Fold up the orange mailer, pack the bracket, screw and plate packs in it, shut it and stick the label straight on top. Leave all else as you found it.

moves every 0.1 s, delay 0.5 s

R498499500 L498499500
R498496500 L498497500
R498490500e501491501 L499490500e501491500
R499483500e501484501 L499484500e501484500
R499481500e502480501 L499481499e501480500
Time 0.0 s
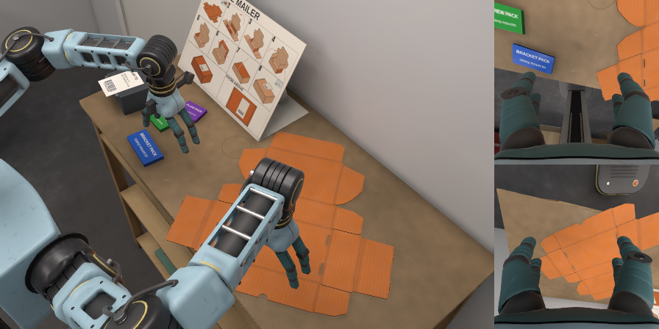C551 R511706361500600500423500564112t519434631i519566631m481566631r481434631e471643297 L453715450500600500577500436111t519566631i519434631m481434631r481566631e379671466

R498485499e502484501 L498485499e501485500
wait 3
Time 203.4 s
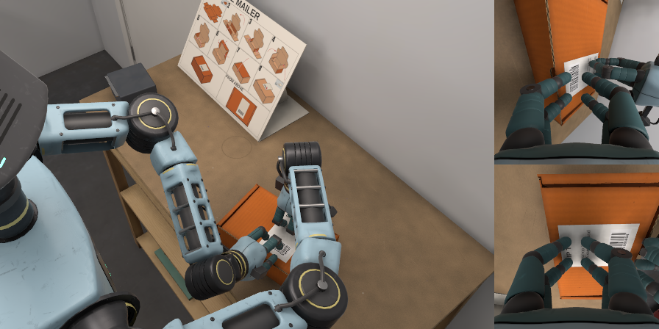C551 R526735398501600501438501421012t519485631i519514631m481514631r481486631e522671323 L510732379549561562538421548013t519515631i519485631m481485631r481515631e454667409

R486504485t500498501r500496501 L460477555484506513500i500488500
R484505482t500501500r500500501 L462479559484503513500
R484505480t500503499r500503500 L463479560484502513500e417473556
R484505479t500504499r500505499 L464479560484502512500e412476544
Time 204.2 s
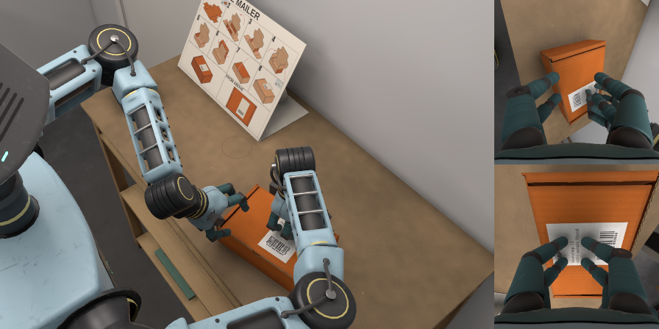C551 R521735393501600502438502422015t518482633i519514631m481514631r481477633e525672317 L485720402539587531563450560049t519533631i519468631m481467631r481533631e427648442

R489505484r500511498 L496496507
Rr500511498
hold
hold
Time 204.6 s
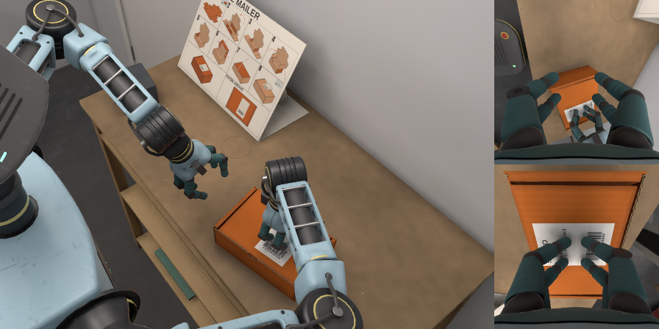C551 R516735387501600502438502422012t518486631i519514631m481514631r481481632e526672311 L475714418530594515569468565049t519533631i519467631m481467631r481533631e399643451

hold
Rt501499501
Rr500506499
L500499497
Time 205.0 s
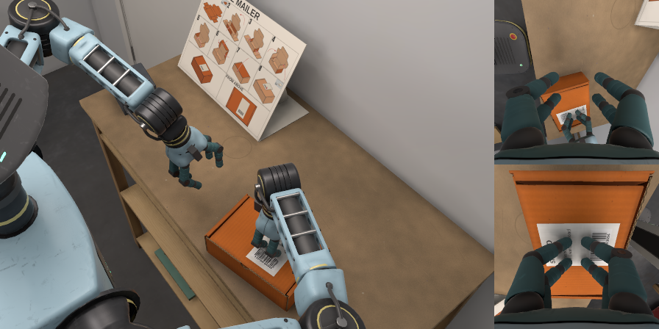C551 R515735385500600502438501422011t518487630i519514631m481514631r481487631e527673309 L475714419529595514569469566049t519533631i519467631m481467631r481533631e396643451

L500499496
hold
Rt500498501
Rr500505499
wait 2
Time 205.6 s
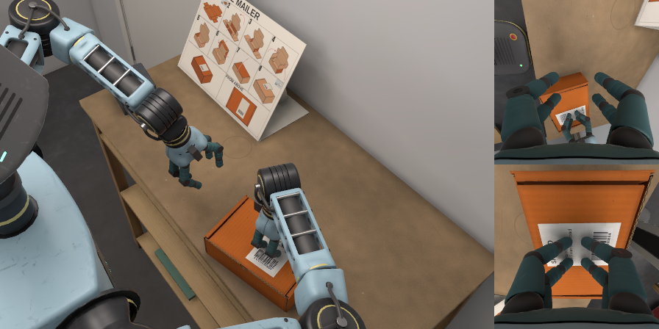C551 R515735385501600501438501422011t519487631i519514631m481514631r481487631e527673309 L475714419529595514569469566049t519533631i519467631m481467631r481533631e397643451

R496498494
R491493490t500498501
R487492484
R484494480r500498500
R484501481t500501499r500496500
R488507484r500495501
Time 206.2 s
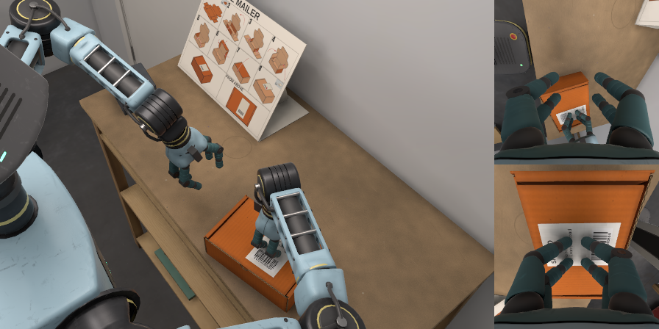C551 R514735385501600501438501422011t519486631i519514631m481514631r481486631e527673309 L475714419529595514569469566049t519533631i519467631m481467631r481533631e397643451

R492510491
R497510495
R498507498500501500500
R499506499
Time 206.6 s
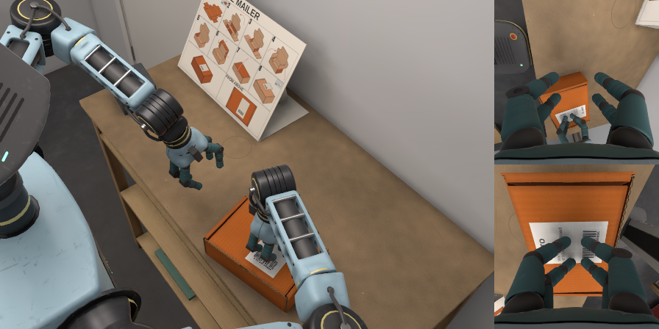C551 R510733380500600500438501421013t519485632i519514631m481514631r481490631e528673305 L475714419529595514569469566049t519533631i519467631m481467631r481533631e397643451

R502506503
R506505507
R509505510 L500500500
R511505513m500499500r500497501
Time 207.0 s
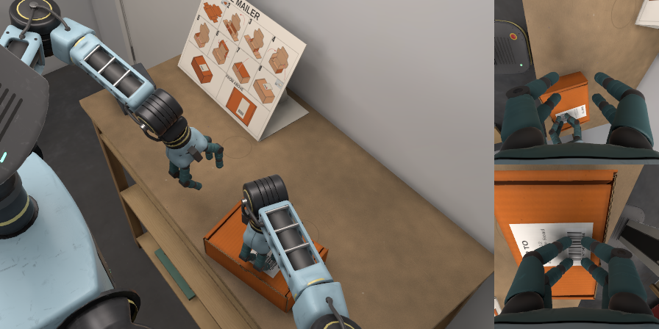C551 R508736377500600501438501421012t519486631i519514631m481514631r481487631e528674303 L475713418529595514569469566049t519533631i519467631m481467631r481533631e397643451

R512505514t499498501m500497500r500496501
R512505514t499497502r500495502
R512505514
R512505513t500496502m500496500r500494502
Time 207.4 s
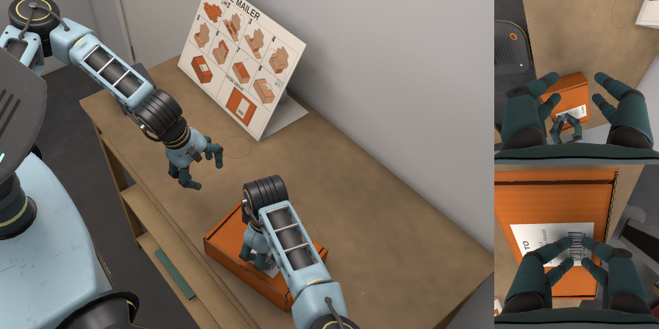C551 R509736378500600500438501422010t519488630i519514631m481516631r481489630e528674305 L475713418529595514569469566049t519533631i519467631m481467631r481533631e397643451

R509506509t500494502m500496500
R506506505r500494502
Rt500494502m500493499r500495502
hold
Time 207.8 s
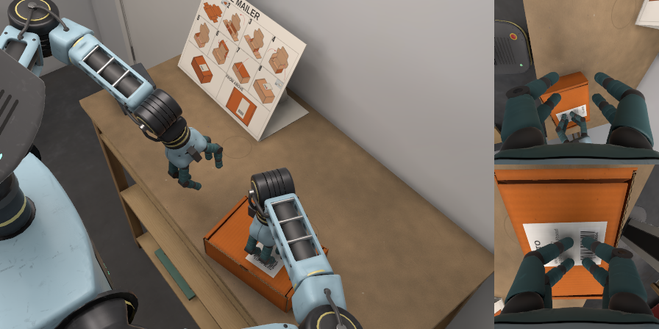C551 R512736382500600500438500422010t518489630i519515631m481516631r481489630e527673308 L475713418529595514569469566049t519533631i519467631m481467631r481533631e397643451

Rt501494502m500491498r500495502
hold
R503496499t501481501i500511500m500503498r500482501
R503478495500500500500t500478501m500511500r500479501
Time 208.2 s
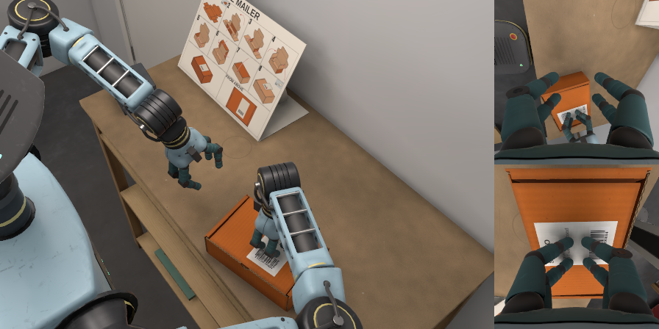C551 R514735385500600500438500422010t518488631i519514631m481518632r481487631e526673310 L474713418529595514569469566049t519533631i519467631m481467631r481533631e397643451

R510465485502500500500t500479500m500513500r500479500
R521462472506500501500t500497499r500496499
R532467460508500501500t500506499m500504500r500504499
R539472454510500501500t500508500r500507500
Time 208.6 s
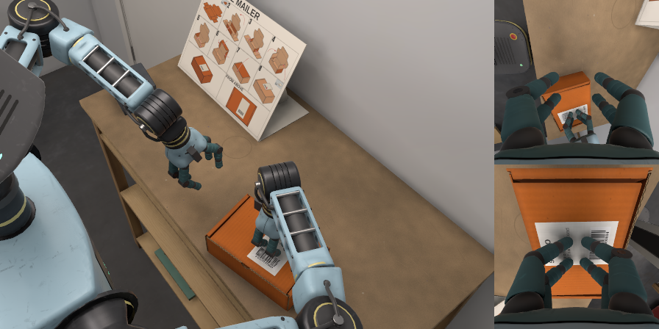C551 R515735385500600500438500422025t519478632i519519631m481515631r481479632e527673310 L475714419529595514569469566049t519533631i519467631m481467631r481533631e397643451

R542475452510501501500r500505500
R542477453510501501500t500503500
R542477454509501501500
R542476454509500501500
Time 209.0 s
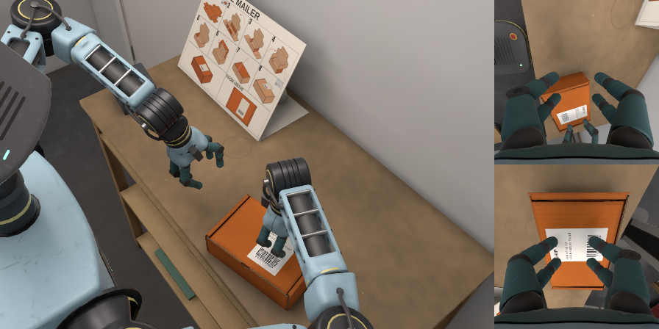C551 R521724379500600506437504422040t519469631i519525631m481525631r481469631e531668299 L475714419529595514569469566049t519533631i519467631m481467631r481533631e397643451

R534480462508500501500
R521487475
hold
hold
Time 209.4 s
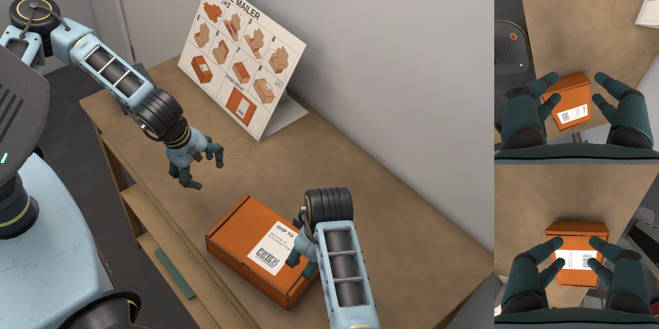C551 R535716364498598517437513424035t519474631i519525631m481525631r481474631e531664277 L475714418529595514569469566049t519533631i519467631m481467631r481533631e397643451

hold
hold
hold
hold
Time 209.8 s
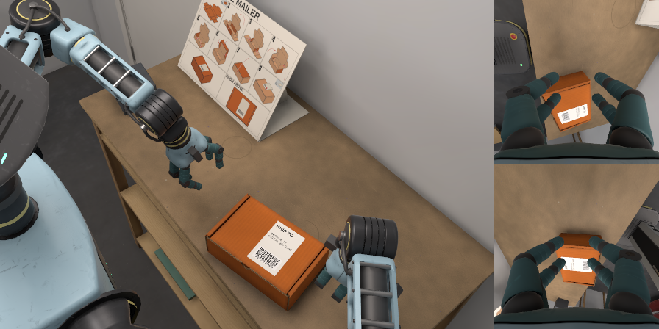C551 R544711354497597525437517425034t519475631i519525631m481525631r481474631e528661266 L475713418529595514569469566049t519533631i519467631m481467631r481533631e397643451

hold
R499500500
hold
hold
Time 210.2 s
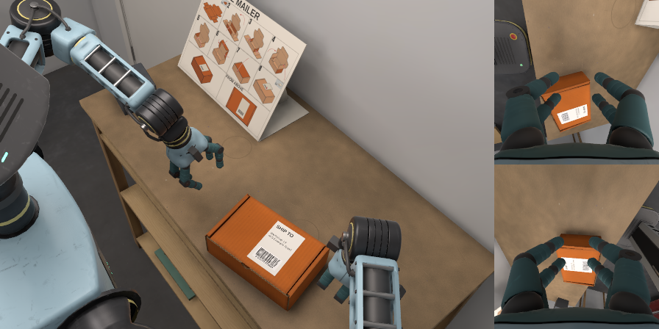C551 R544711354497597524436517425034t519475631i519525631m481525631r481474631e528661266 L475714419529595514569469566049t519533631i519467631m481467631r481533631e397643451

R498500500
hold
hold
hold
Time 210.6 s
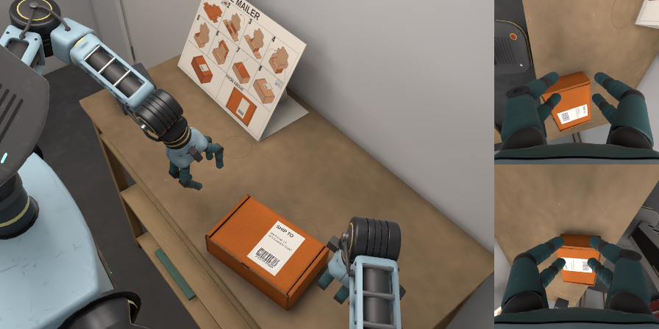C551 R544711354497597524436517425034t519475631i519525631m481525631r481474631e528661266 L475714419529595514569469566049t519533631i519467631m481467631r481533631e397643451

hold
hold
hold
hold
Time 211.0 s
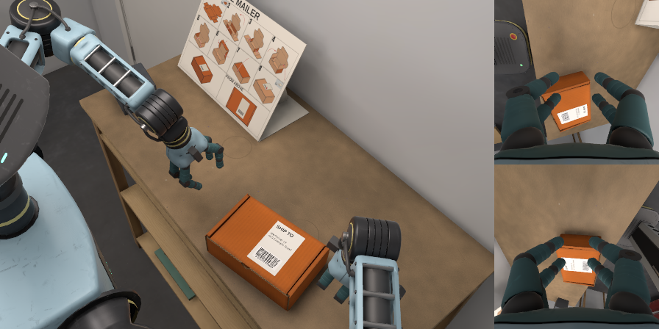C551 R544711354497597524436517425034t519475631i519525631m481525631r481474631e528661266 L475714419529595514569469566049t519533631i519467631m481467631r481533631e397643451

done
